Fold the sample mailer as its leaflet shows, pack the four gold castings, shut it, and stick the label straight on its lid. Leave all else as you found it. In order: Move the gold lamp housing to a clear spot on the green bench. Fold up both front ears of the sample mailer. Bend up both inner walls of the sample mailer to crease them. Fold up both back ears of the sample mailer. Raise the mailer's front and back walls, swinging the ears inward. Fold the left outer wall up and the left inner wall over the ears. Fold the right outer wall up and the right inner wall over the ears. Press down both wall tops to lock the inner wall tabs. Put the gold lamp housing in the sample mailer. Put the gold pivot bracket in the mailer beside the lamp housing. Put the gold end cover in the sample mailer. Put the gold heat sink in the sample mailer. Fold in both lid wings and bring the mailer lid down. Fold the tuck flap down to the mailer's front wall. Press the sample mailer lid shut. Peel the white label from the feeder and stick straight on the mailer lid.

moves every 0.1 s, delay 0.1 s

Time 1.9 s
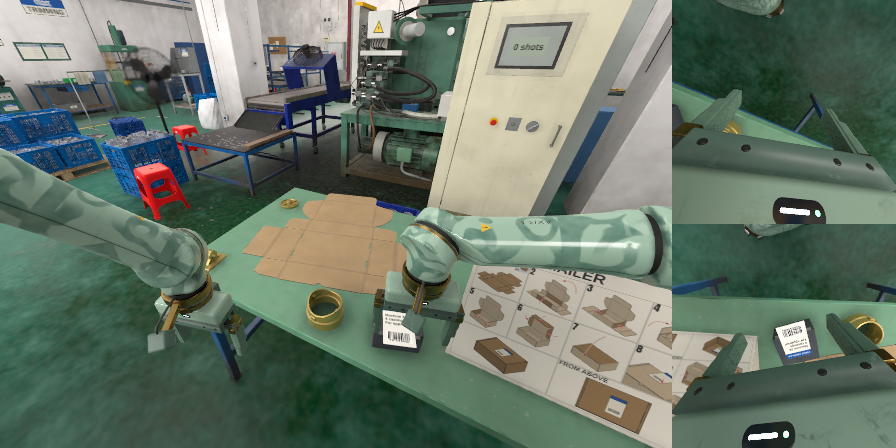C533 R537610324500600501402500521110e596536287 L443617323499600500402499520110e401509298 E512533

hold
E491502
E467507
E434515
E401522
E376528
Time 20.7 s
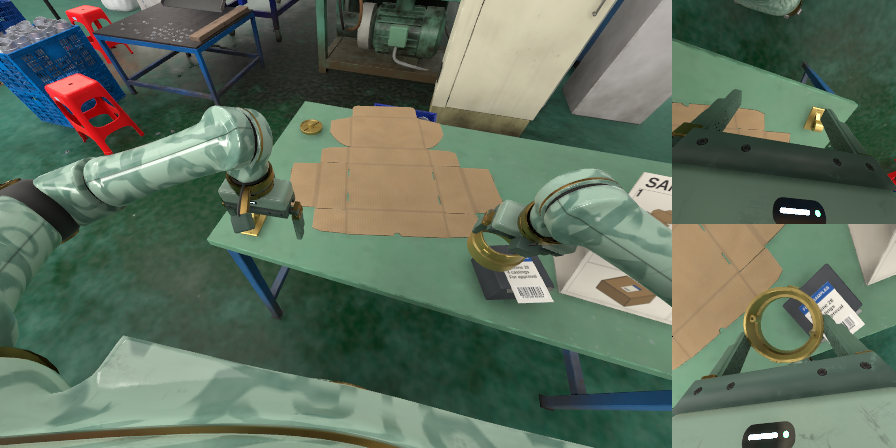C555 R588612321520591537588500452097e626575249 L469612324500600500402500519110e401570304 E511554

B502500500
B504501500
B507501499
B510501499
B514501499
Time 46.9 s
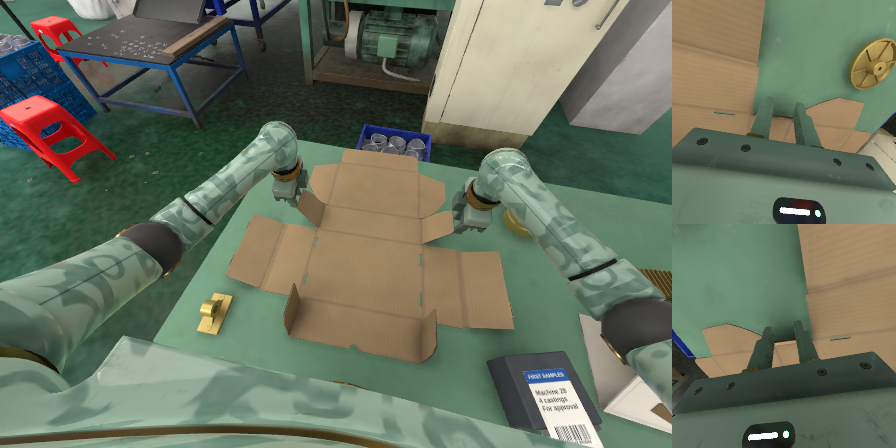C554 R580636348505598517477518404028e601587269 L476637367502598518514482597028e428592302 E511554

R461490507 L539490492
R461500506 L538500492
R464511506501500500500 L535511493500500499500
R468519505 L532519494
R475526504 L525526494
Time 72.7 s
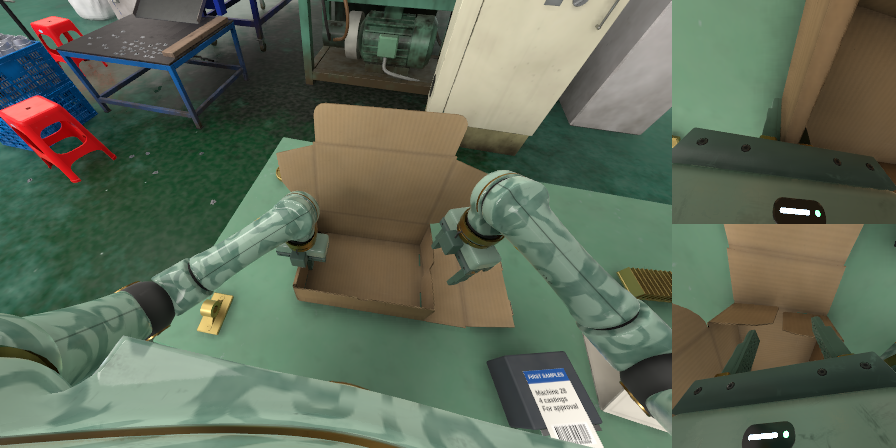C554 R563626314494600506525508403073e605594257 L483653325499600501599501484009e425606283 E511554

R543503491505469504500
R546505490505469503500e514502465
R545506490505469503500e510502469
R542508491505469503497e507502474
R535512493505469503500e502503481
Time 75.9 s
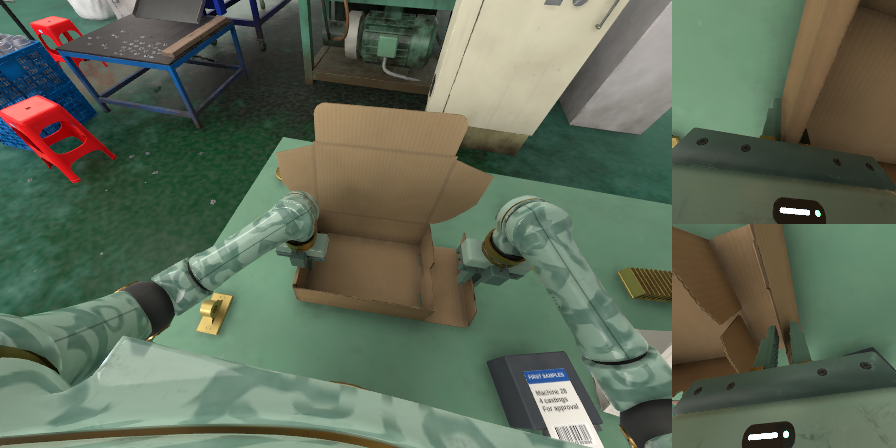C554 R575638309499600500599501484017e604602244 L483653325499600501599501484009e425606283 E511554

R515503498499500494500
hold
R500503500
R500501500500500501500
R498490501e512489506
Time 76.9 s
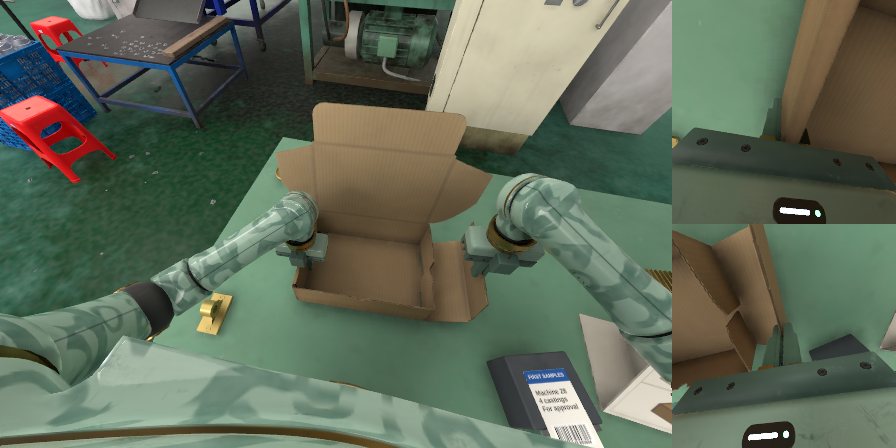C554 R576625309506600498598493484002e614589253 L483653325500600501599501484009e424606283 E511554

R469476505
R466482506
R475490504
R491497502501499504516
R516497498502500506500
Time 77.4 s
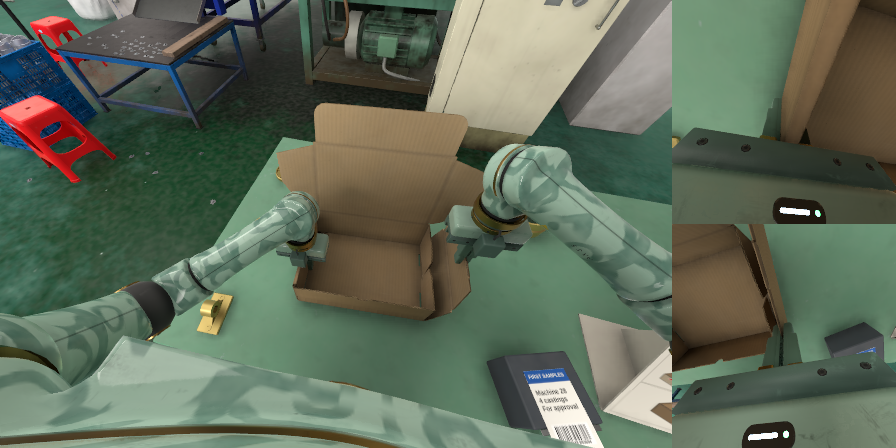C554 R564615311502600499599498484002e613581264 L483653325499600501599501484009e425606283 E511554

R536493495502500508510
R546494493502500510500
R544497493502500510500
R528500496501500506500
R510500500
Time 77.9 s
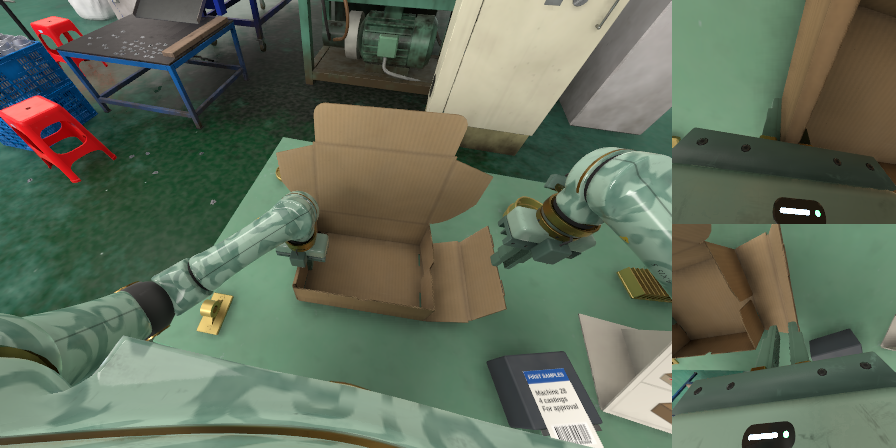C554 R583613308487599502598513484014e622581248 L483653325499600501599501484009e425606283 E511554

R500500501500500500500
R499500501
R501502500500500501500 L500506499499500499490
R509510499501500507500
R518519498502500513500
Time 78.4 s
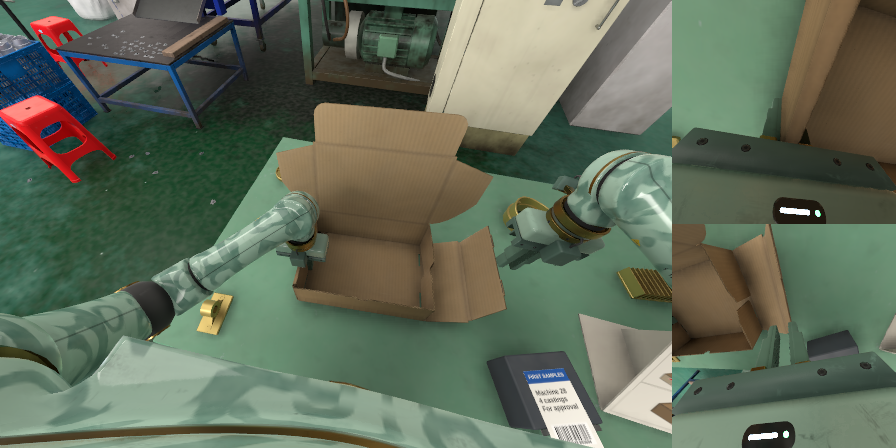C554 R585613308484599503598516484014e623582246 L483653325499600501599501484009e425606283 E511554

R523523497502500516500e492521471
R521524497502501516500
R506528499502501514500
R491533502503500512500
R483535503502500511500
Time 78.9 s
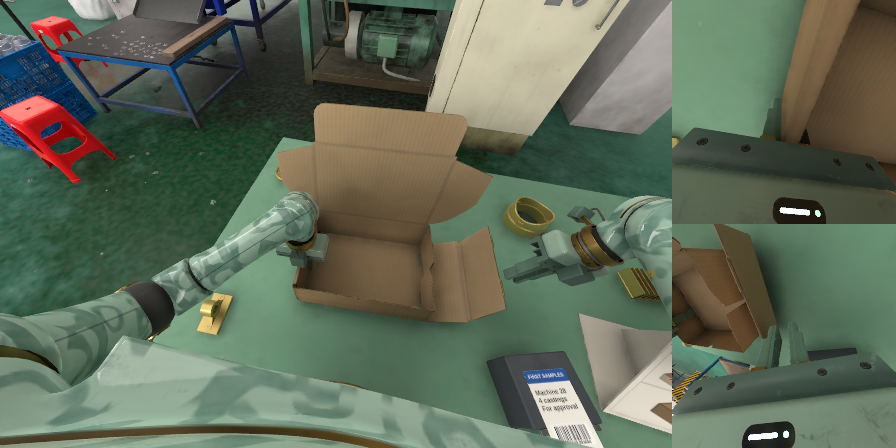C554 R592627307458590507589543485014e618592233 L483653325499600501599501484009e425606283 E511554

R480533503502500510500
R474519505e478519501
R468502506501501501516e484512505
R462488507500500500500e490505509
R459483507500500500515e492503512
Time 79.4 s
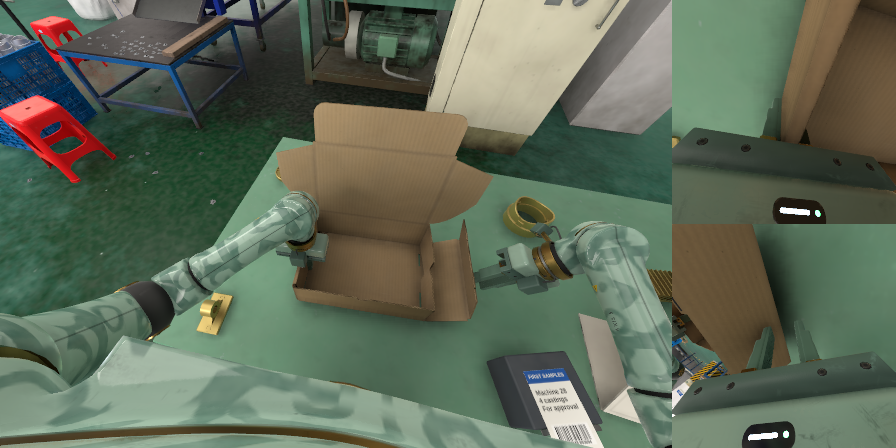C554 R579636309448585509584553486029e607602232 L483653325499600501599501484009e425606283 E511554

R461488507e491504512
R465493506500500500506e489505512
R466496506499500496500e488504515
R465497506498500492521e488502521
R471501505497499485500e490498526
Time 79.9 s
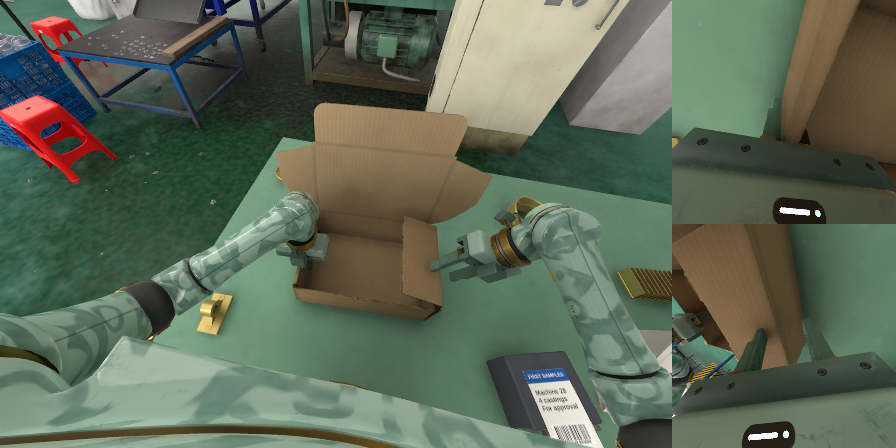C554 R559631312451587508586549486064e602604239 L483653325499600501599501484009e425606283 E511554

R480506503496499479500e491495530
R487510502496500477500e490494529
R490513502497500478487e488495526
R495516502497500481500e488497519
R500520501497500485491e488501511
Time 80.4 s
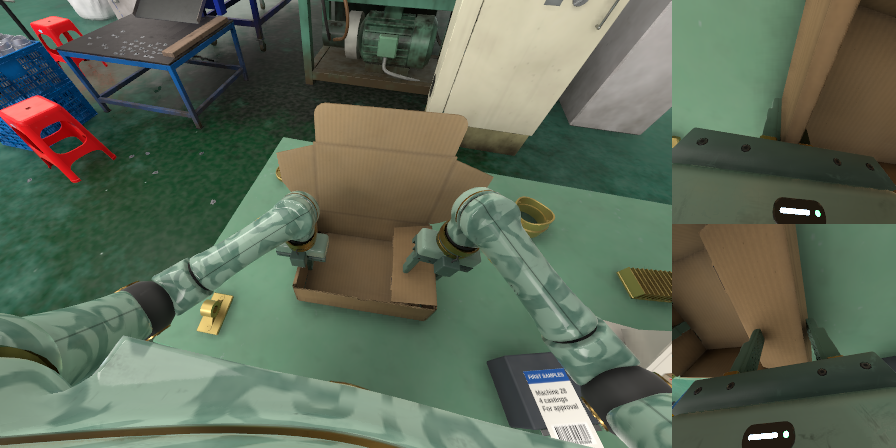C554 R550635314487599503598514484059e596602254 L483653325499600501599501484009e425606283 E511554

R502526500498500491500
R501529499499499495495
R501528500
R501524499500500500493
R501515499 L501503499
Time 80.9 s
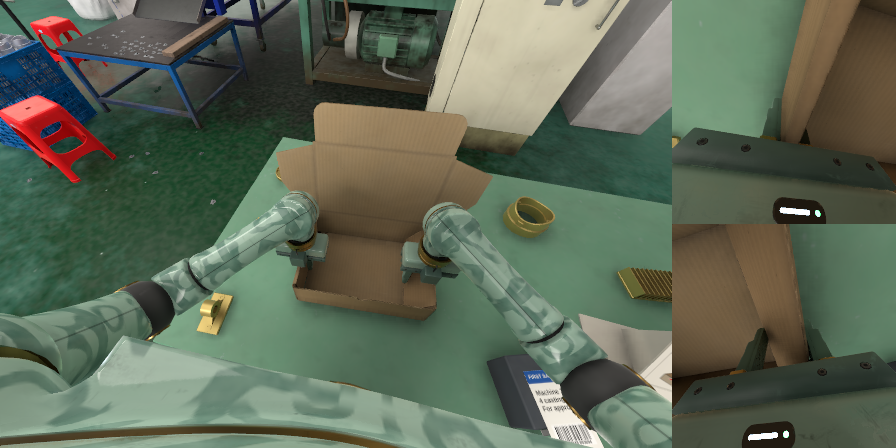C554 R552647314501600500599499484042e591604255 L483653325499600500599501484009e425606283 E511554

R501510499500500501490 L501500499
R506505499500500502490 L501499499
R510502498500500502465
R510500498 L501499499500500499500
R503499499500500501500
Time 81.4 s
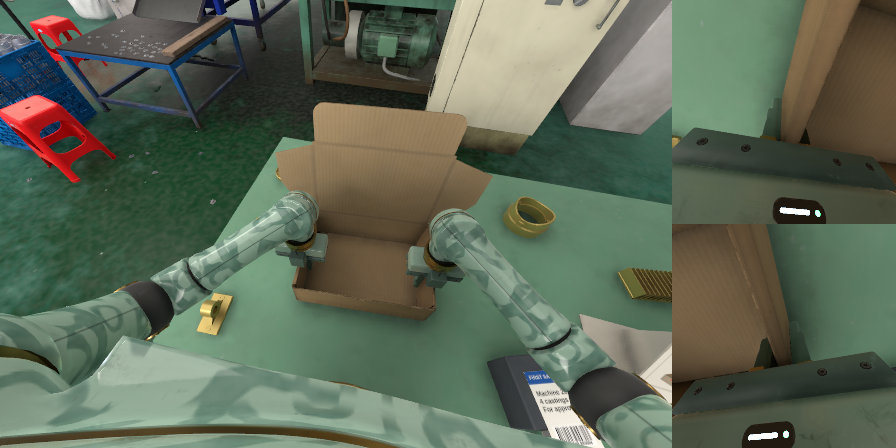C554 R556650313501600500599499484011e593604252 L482653324499600500599501484009e425606283 E511554

R501500499 L500499499
R502501499 L499499500
L499499500
hold
hold
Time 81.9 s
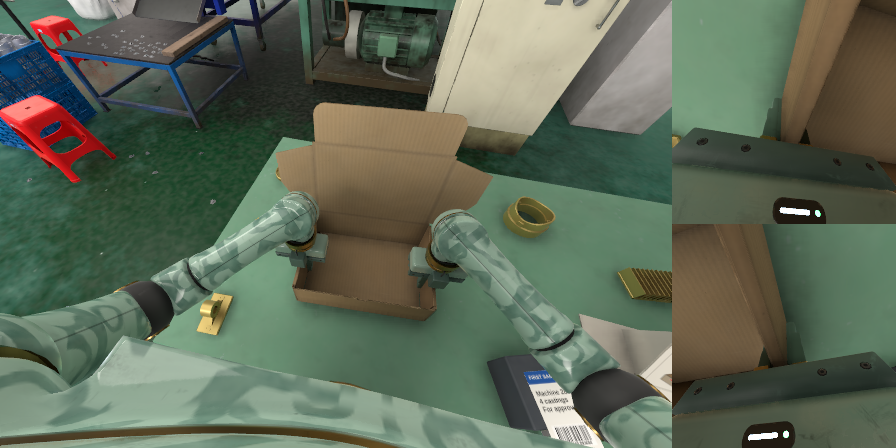C554 R556650312501600500599499484009e594604252 L483653324499600500599501484009e425606283 E511554

hold
R503501500500501501510 L497499501500500499510
R503502499500501501504 L497500501500500499504
R503506499 L497503501
R502511499 L498508500
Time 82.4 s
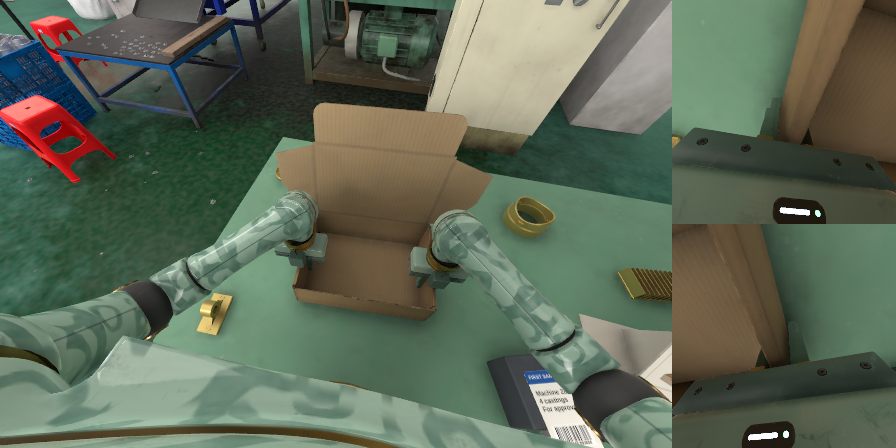C554 R556651312500600500599500484013e594604251 L482653324499600500599501484013e424606283 E511554

R502514500 L497513500
R502516499 L497516500
R503516499 L497516500
hold
hold
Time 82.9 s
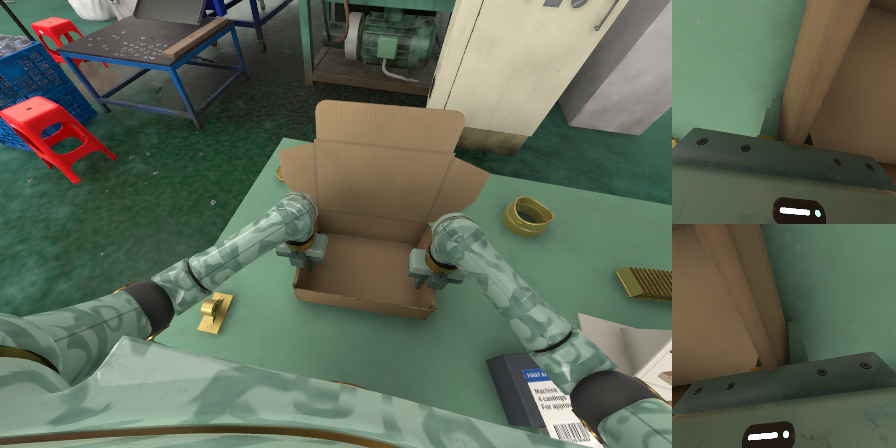C554 R557653314500600501599500484013e593605252 L483654325500600500599500484013e425606284 E511554

hold
R503505500e498503495 L497506501
R502498500500500500515 L497498500500500500515
R500493500500500500500 L500493501
R498490500 L503491500
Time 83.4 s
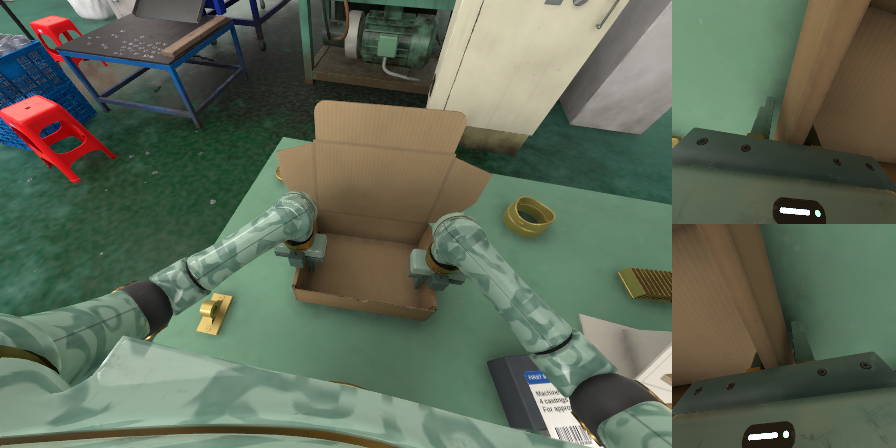C555 R557652312500600500599500484028e593605250 L482653324499600499599500484028e424605283 E511554

L503493499
R499497500
hold
hold
hold
hold
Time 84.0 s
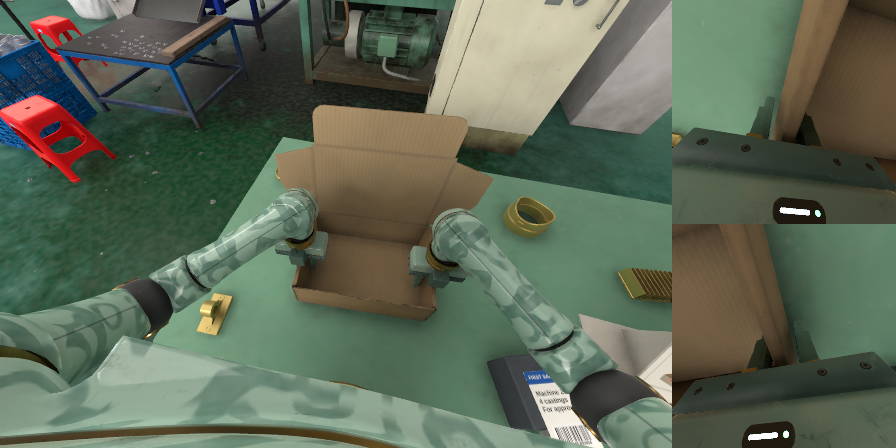C554 R556650313500600500599500484028e593604251 L483651324500600500599500484028e424605283 E511554

hold
R500500499
R500501498 L499500499
hold
R500500499
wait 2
R500478500500500500506 L500478499500500500506e499497506
R500456500500500500512 L500456499500500500512e496489517
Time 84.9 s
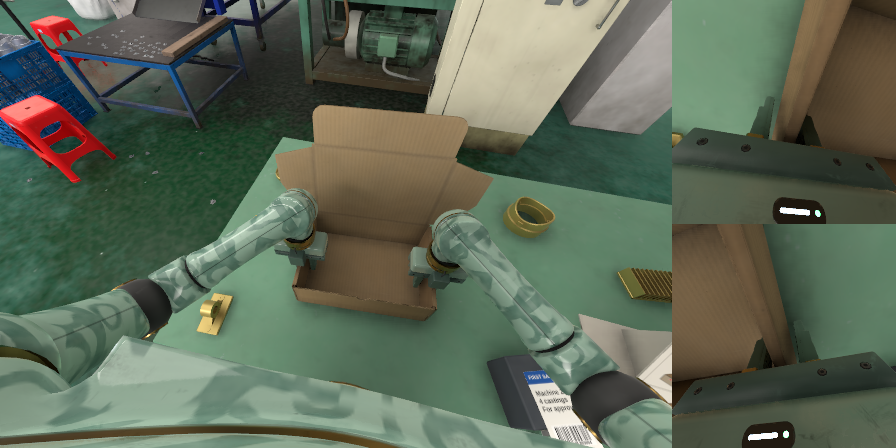C554 R556650312500600500599500484028e593605251 L483651324500600500599500484028e424605283 E511554

R501447500 L501447500e489474532
R501451500e527465528 L500451499e485465538
R500470500e521471521 L499469499
R501489499
hold
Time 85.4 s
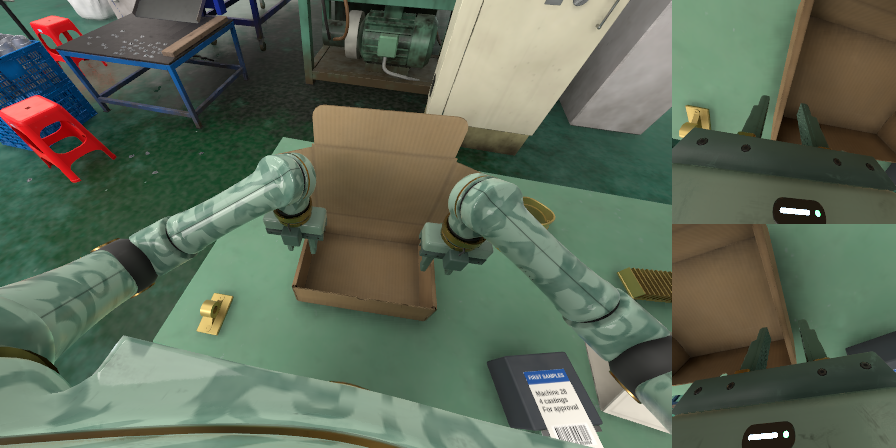C555 R556628312500600501599500484040e603593261 L483629324500600500599500484040e419594296 E511554

hold
hold
hold
R523495500502502499540
R546491500505504498540
R556489499506504498540e528494471
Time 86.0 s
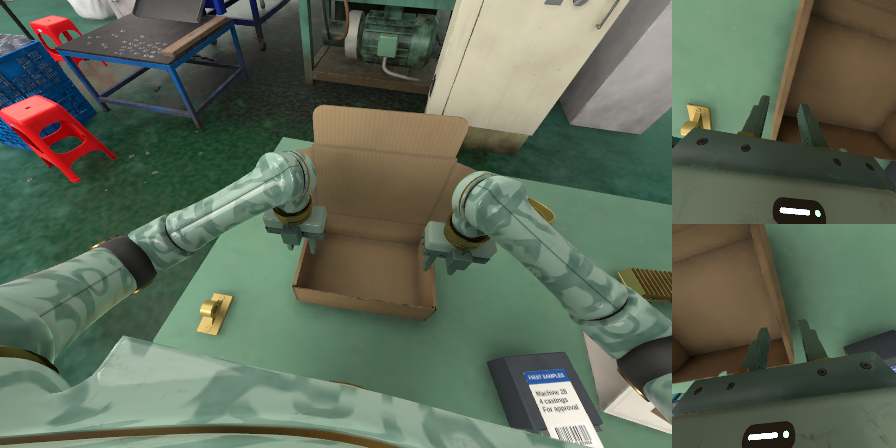C555 R560626312501600502598500482054e607591260 L483629324500600500599500484040e419594296 E511554

R555489499506504498530e524495470 L500499499
R552490502506505498500e520494473
R549492506506505498500e515494478
R546495511506505498500e509497484
R543497517506505497500
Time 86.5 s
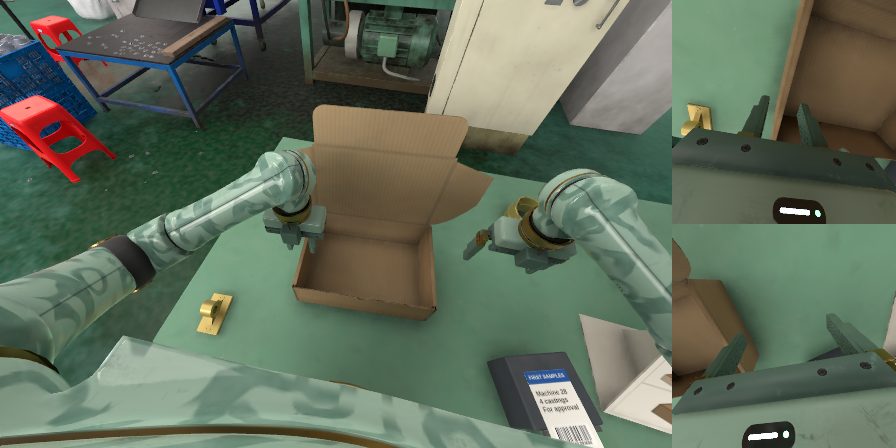C554 R588621313504599513597499474110e619588245 L483628324500600500599500484040e419593297 E511554

R539498524506504497500
R536500529506504497500 L500500500
R535502535507505498500
R535504540507505498500
R535504543507505497500
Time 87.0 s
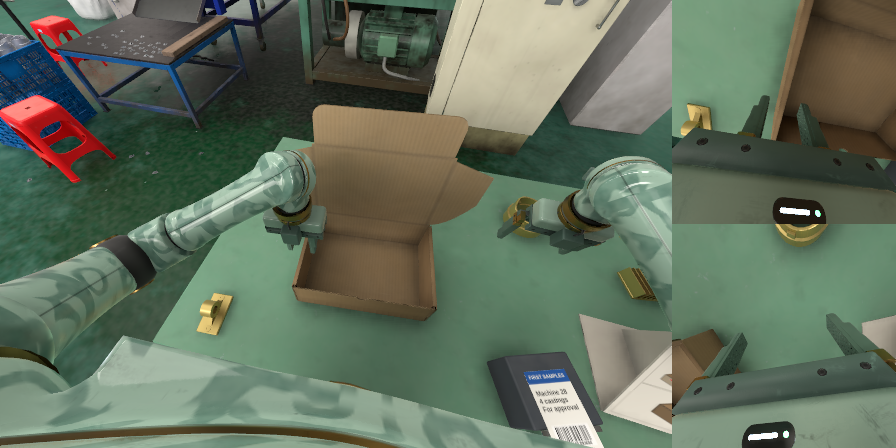C554 R610620327510597523594499466110e618588246 L483629324500600500599500484040e419593297 E511554

R535504545507505497500
R535504545507504497500
R535503544508504497500
R536503544508505497500
R533503542507505497500
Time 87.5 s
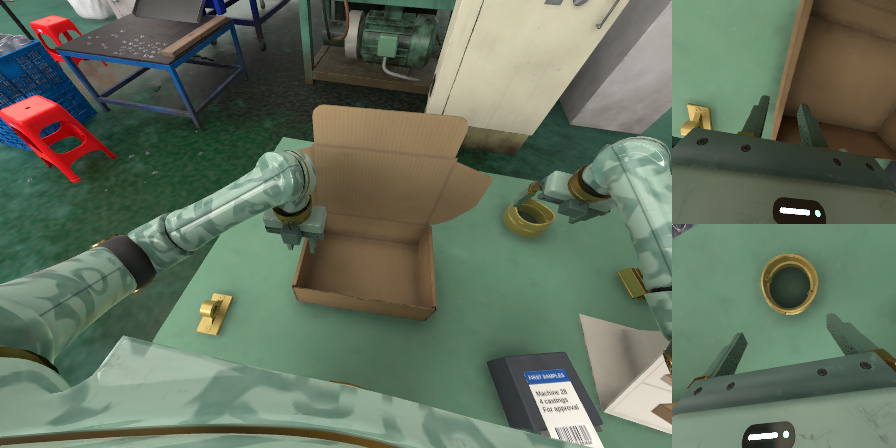C554 R630623350515593532591500458110e612584261 L483629324500600500599500484040e419593297 E511554

R520501527505503497500
hold
hold
R499499500
hold
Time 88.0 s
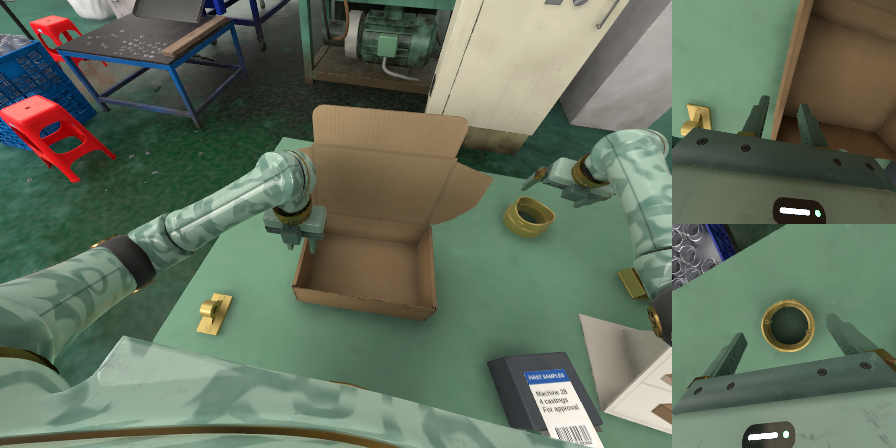C554 R639624361519591537589500454110e609578271 L483629324500600500599500484040e419593297 E511554

R499501501
R500509499
R501518497
R502523497
R502522498
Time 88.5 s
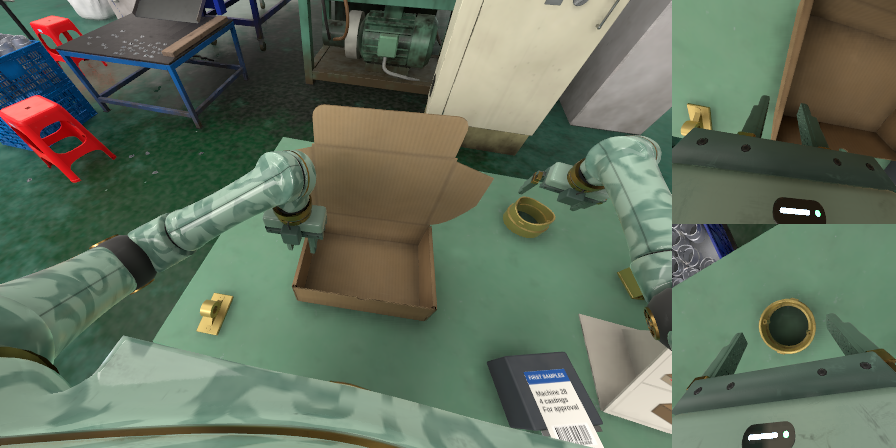C554 R639628361519591537589500454110e608579271 L483629324500600500599500484040e419593297 E511554

R501519498
R500515499
R500513499500501500500
R500511499
R500510500
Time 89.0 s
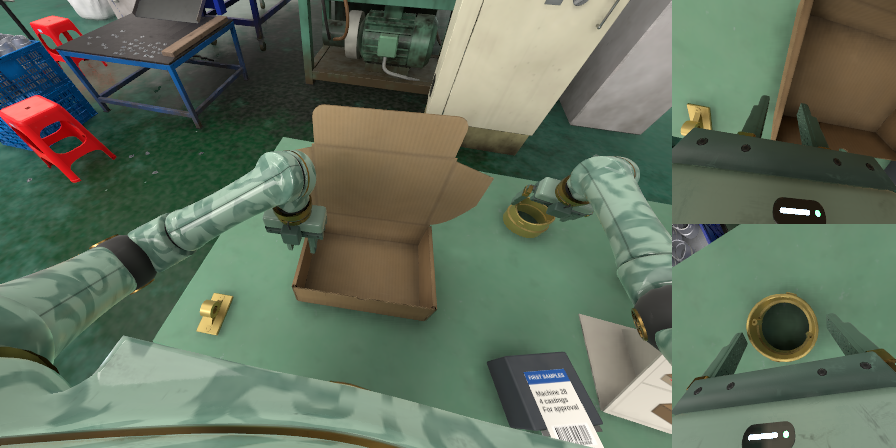C554 R640638360520591537589500453110e606580271 L483629324500600500599500484040e419593297 E511554

R500510500
hold
hold
R500500499
R500500499500500500460
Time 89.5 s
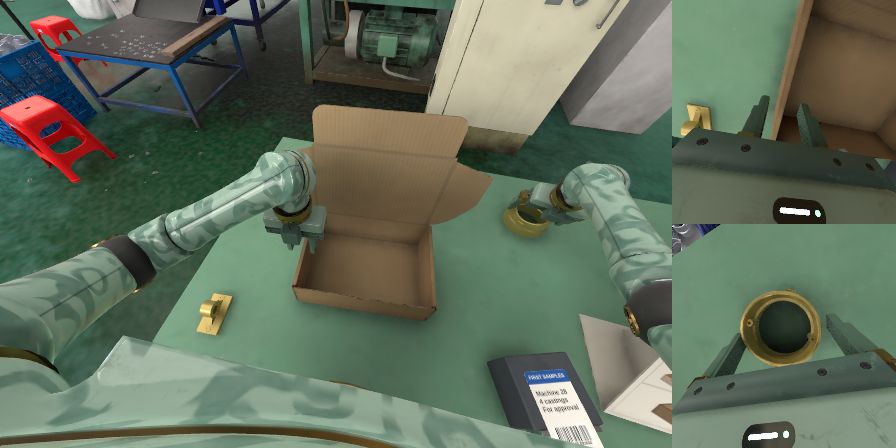C554 R640642360520591537588500453110e605580272 L483629324500600500599500484040e419593297 E511554

R500500500500500500460
R500499500500500500460
hold
hold
hold
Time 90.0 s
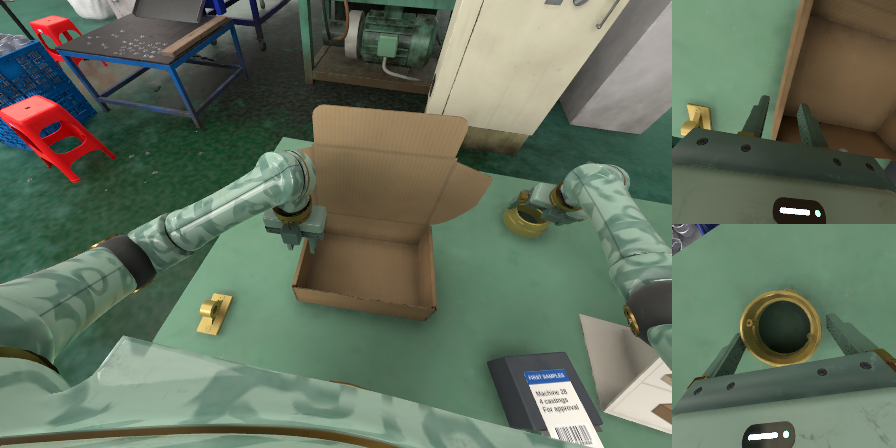C554 R640642360520591537588500453110e605580273 L483629324500600500599500484040e419593297 E511554

R499500499500500500490
R499500499500500500490
R500500500500500500490
hold
hold
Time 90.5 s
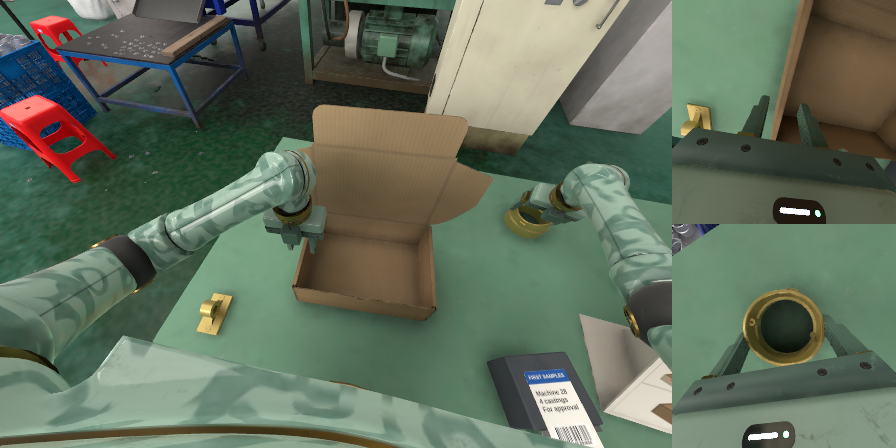C554 R640642360520591537588500453096e605580273 L483629324500600500599500484040e419593297 E511554

hold
hold
R500489499 L490491501501501500503
R499478498 L479483503501501500506
R492467489501498500500 L472486503500501500500e473483501
R483464477500497500500 L470494502
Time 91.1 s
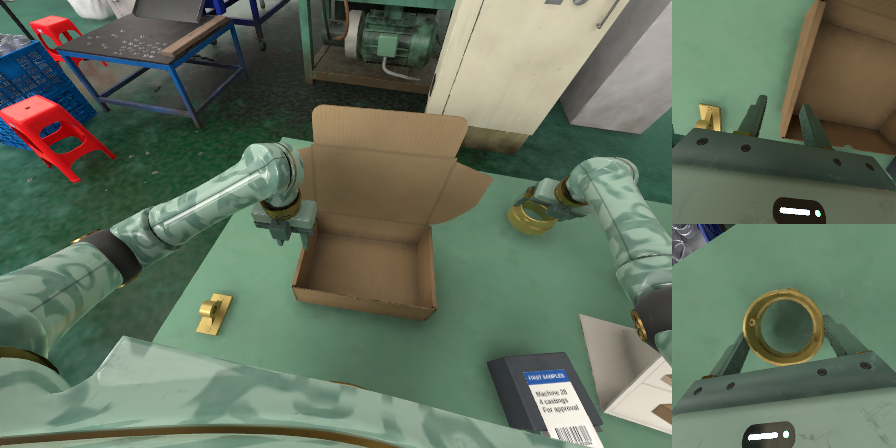C555 R639636359520591537588500453096e606581271 L477624325500600501599500483046e414590297 E511554

R478468472500496500500e514515467 L466500501500501500500
R475475473500496501500 L461504501500501500505
R471481473500496501500 L458507502500501500500
R468484472499496500500 L456508502500501501503e472498474
R464487470499496500500 L456507501500501501500e474497474
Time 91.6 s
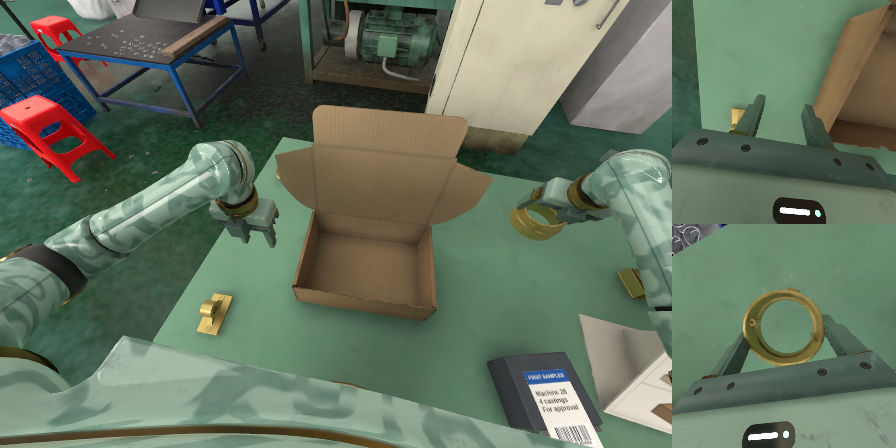C555 R626623345517590539592500460096e614588254 L457626326501600500598499482054e399587289 E511554

R460489469500497501500 L459507501500501501500e477495476
R459489468500497501500 L474504501
R458489468499496501500 L490501500
R459490468499496501500 L499500500
R458491469499496500500e501504488
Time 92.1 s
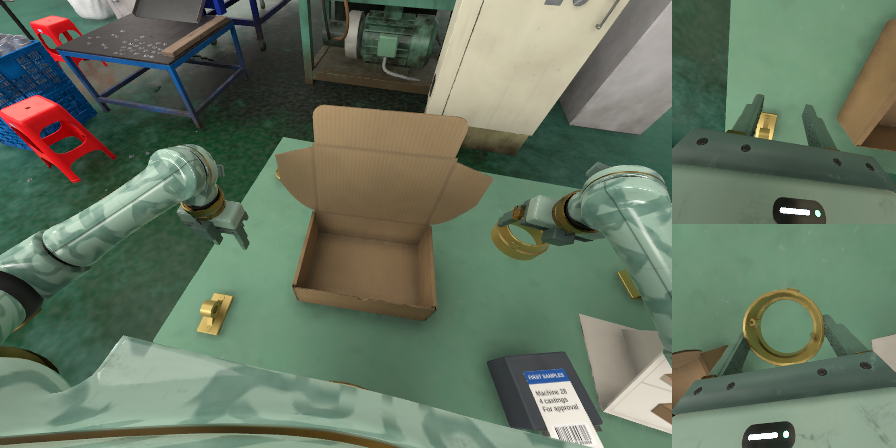C554 R605617329515590540594500466096e617591242 L443628326500600500598500480054e389585279 E511554

R458491472500496500500e497505494
R459492478500496501500e495505500
R459493485499496501500e492505509
R458495491499496500500e488506516
R457496499500496500500e483508522
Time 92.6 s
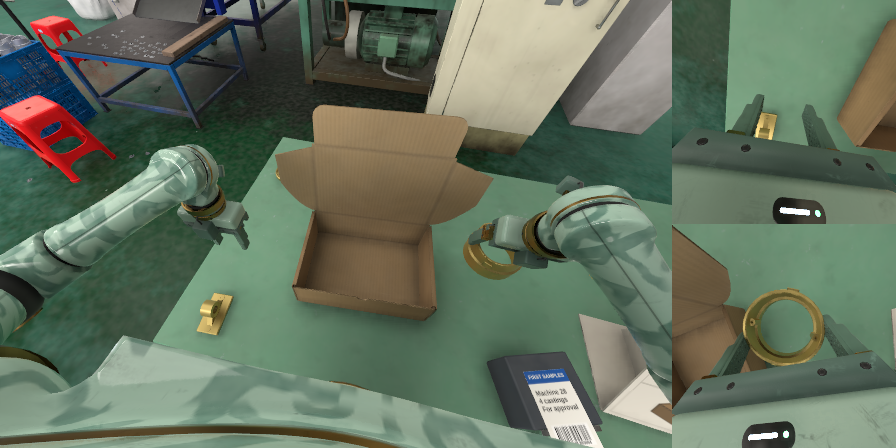C554 R583613317512591541596500472096e615593240 L443628326500600500598500480054e390585280 E511554

R456497505500496500500e478509526
R454499510500496501500e473509529
R452500514500496501500e468508531
R452500517500496500500e465506531
R451499518501496500500e463504529
